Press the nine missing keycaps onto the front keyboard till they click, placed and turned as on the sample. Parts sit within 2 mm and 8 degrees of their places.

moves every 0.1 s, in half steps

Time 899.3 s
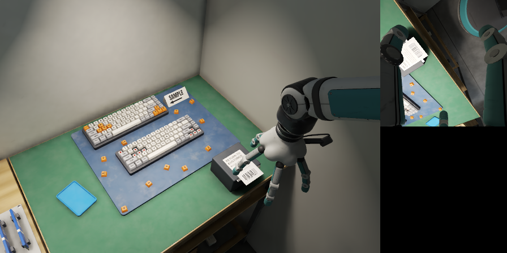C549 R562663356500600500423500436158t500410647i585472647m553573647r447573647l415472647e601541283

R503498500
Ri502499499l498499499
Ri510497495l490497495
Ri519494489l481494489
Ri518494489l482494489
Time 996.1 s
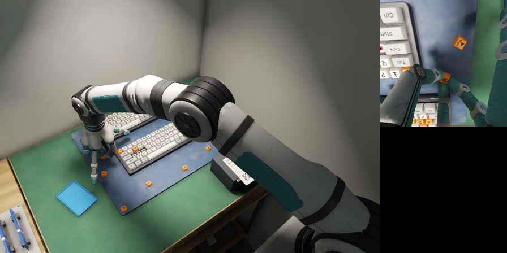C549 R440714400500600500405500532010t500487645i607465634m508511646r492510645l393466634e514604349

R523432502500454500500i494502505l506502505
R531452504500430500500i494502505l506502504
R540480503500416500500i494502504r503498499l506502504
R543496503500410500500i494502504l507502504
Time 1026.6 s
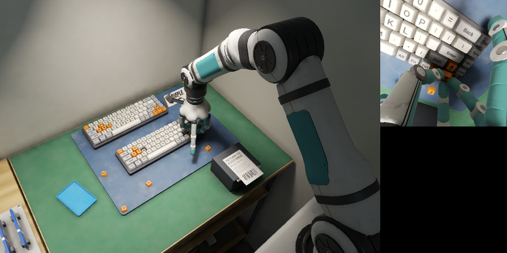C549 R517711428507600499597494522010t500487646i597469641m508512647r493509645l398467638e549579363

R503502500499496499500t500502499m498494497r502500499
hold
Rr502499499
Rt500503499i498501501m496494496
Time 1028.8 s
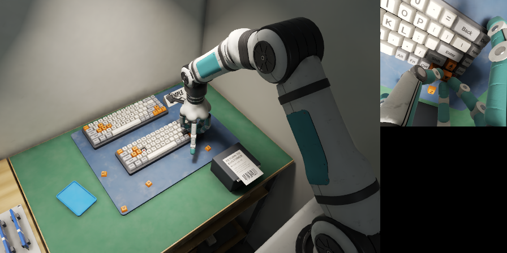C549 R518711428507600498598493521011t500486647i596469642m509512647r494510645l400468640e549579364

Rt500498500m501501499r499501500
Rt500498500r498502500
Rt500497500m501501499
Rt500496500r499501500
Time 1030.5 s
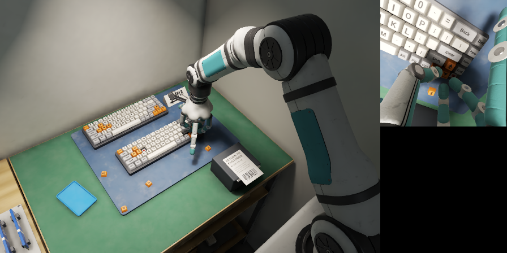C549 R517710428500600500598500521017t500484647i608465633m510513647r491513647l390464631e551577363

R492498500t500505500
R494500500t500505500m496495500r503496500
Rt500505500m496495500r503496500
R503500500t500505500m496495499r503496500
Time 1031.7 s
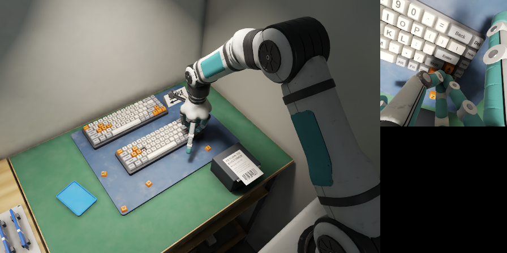C549 R516711429500600501599500513000t500491648i601467639m503501649r493502648l395466636e550579364

R500544494m497498498r505499498
Rt500506496
Rt500505497i505498496m498499499l503501502
R497528492t500503497m499501500r502499499l502501501
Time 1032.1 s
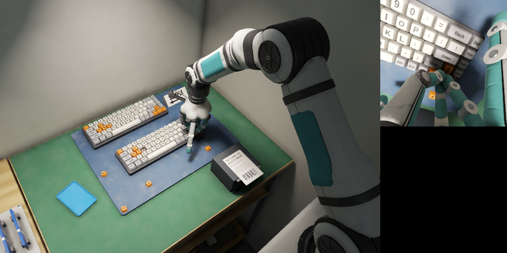C549 R517711429500600501599500513000t500490648i602467638m503501649r492502648l397466637e550579364

R495502490t500496498i506498495m504507501r497505499l497499498
R483480468t500488499m509514500r492512500l492497494
R459468434499502501500t500486500i510497492m507511496r493511498l491497493
R441468404501504501500m509513499r495512500l494498494
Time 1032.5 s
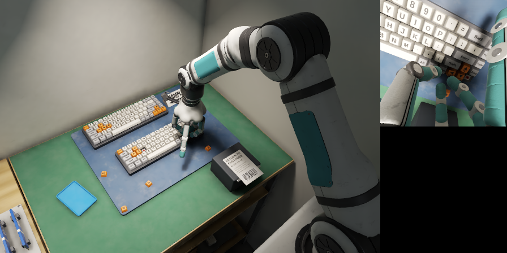C549 R510707421500600500599500512020t500479646i607465634m509512647r486511647l389464631e549575359

R431484388t500496500m505508499r499507500
R425496385500504500500i504499496l497499497
R424502387t500501500r501502500l498499498
R425502388499504501500
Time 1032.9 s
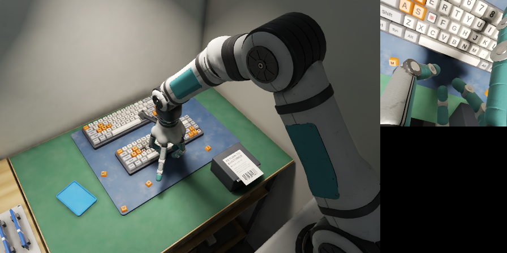C549 R493707396500600501600499510028t500477646i610464632m513518647r486517647l390464632e541569347

R427502387499504501500i503499497l496499496
R427500387499504501500m499499500r501500500
R427500387499504501500
R430502389t500501500r501500500
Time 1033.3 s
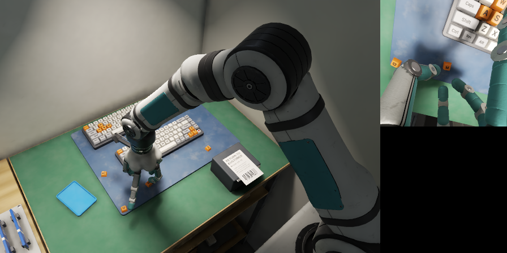C549 R476707373500600501600500507027t500478646i611464631m513517647r487517647l390464631e533568336

R433502395499504501500
R444502413
R461500439
R477498463
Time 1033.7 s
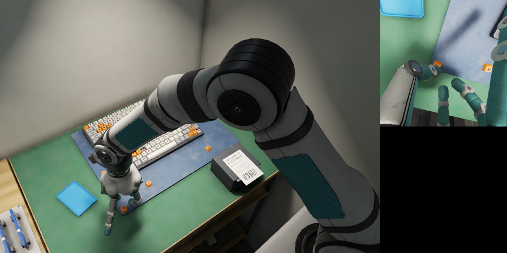C549 R464708356500600500600500505027t500479646i611464631m513517647r487517647l390464631e527569328

R486498477
R494500486500502500500
hold
hold
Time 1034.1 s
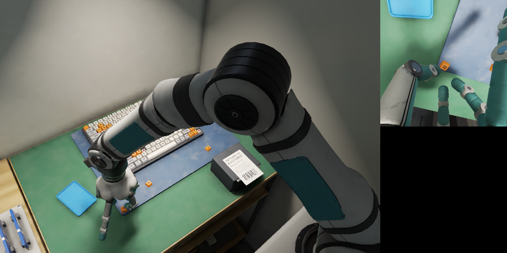C549 R462708354500600500600500504027t500479646i611464631m513517647r487517647l390464631e526570326

hold
hold
hold
R503496500
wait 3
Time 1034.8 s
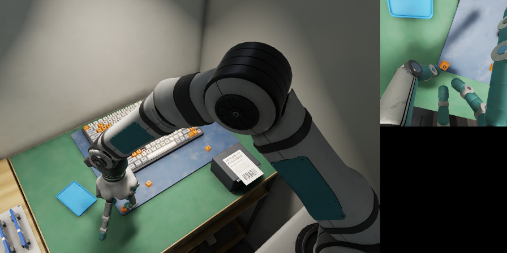C549 R462707354500600500600500504027t500479646i611464631m513517647r487517647l390464631e526569326

R504524498499504501500
R505548497499508501500
R507556498500508500500
R504546498
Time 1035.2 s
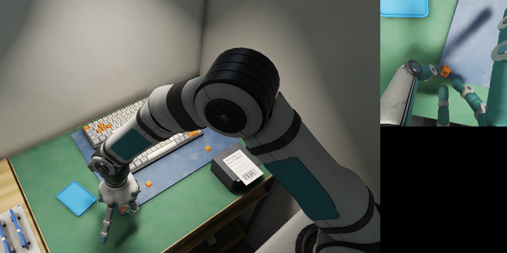C549 R463716353500600500600500500026t500479646i611464631m513517647r487517647l390464631e522574328

R504528498
hold
hold
hold
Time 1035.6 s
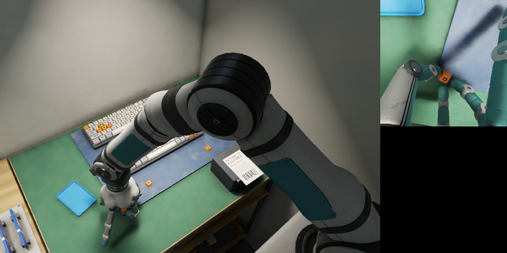C549 R463719353500600500600500500026t500479646i611464631m512517646r487517647l390464631e521576328

Rt500501500i501499499m499499500r501499500l498499498
Rt500505500m497496500r504496500
R501500499t500508500m495493500r505493500
Rt500499500i501500499m497496500r503496500
Rm496495499r503495499
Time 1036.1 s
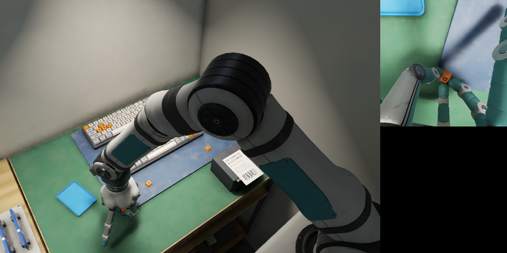C549 R463719353500600500600500500017t500483647i612463630m510513647r491513647l389464631e521576328

Rt500501500m499499499r501498499
R500500500t500508498i500501500m497497498r503496497l499500499
Rt500511497i497501503m497496497r504494496l503501502
Ri494502505l506502505
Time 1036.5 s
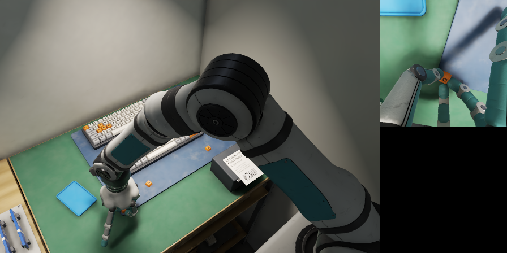C549 R463719353500600500600500500013t500487646i609465633m508512646r491513647l392465634e520576328

Ri493502505l507502506
Rt500504498i494502505m498495498l505502504
Ri494502504
Ri494502504r505494497l502501501
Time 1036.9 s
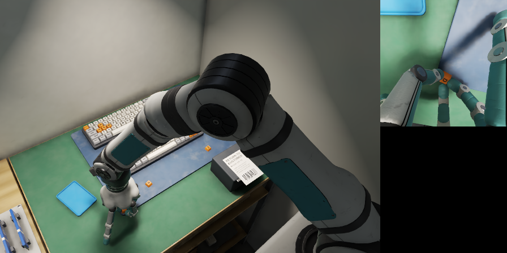C549 R463719353500600500600500500012t500487646i601467639m507512646r491512647l399467639e520576328

Ri496501503
R500496500i495501503l502501502
R500480500i496501502m498495497l505502503
R502460504500498500500i499500500
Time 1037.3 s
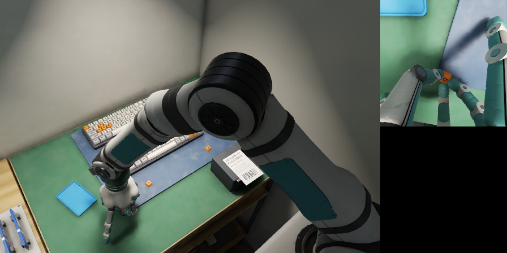C549 R463717353500600500600500500010t500487646i595469643m508512646r493510646l402469641e521575328

R505436518500484500500t500505498i499501501m497494497r503497498l503501502
R508428536500464500500i497501501l503501501
R513450560500442500500
R516480581500424500500t500505497i499500501
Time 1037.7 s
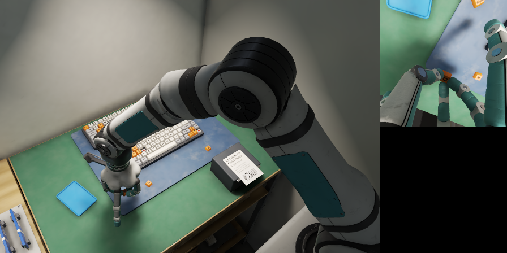C549 R465706363500600500595500532010t500487646i592470644m508511646r493510646l407470643e527569329

R518498591500414500500i497501501l504501502
R518500591500412500500
R519498590500412500500i501500499r502499498l504501502
R518498591501412501500i499500500m496494496
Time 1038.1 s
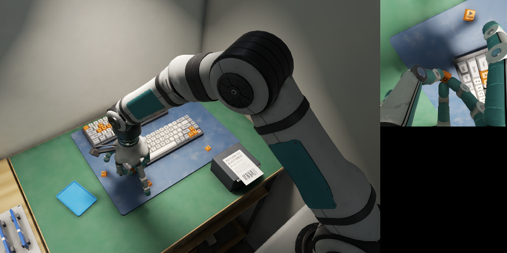C549 R469706382500600499556500583010t500487646i592470644m508511646r493510646l410471645e529573338

R518500591501410501500
R518500588500412500500
R518502585500416500500
R516506578501424501500
